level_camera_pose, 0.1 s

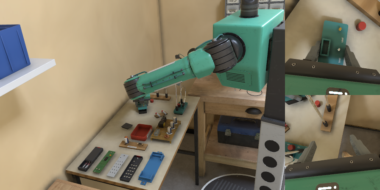R 162 764 1678, -55 84 2, 4 0 100, 88. L -95 857 1560, -4 88 47, 100 1 6, 58. Base. Camera 887, -5 45 89, 99 11 0
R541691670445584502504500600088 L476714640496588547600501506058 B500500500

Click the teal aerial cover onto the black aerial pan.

L476715640496588547600501506070
